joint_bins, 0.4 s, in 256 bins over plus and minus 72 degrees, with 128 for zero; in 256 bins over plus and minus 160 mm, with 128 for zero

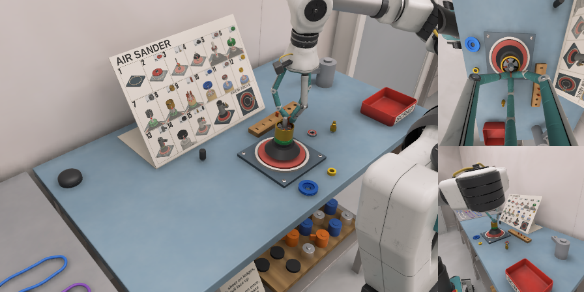R joints 101 57 -81 115 -83 100 -95, 447 -196 121, 4 1 -100, 89 -46 3, 0, tips 0 -8 199, 6 3 199, -4 1 199. Torso joints 282. Base. Camera -90 494 705, 60 -51 -62, -65 -76 -1

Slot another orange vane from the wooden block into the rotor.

128 128 128 128 128 128 128 0 128 128 128 128 128 128 128 129 129 128 128 128 128
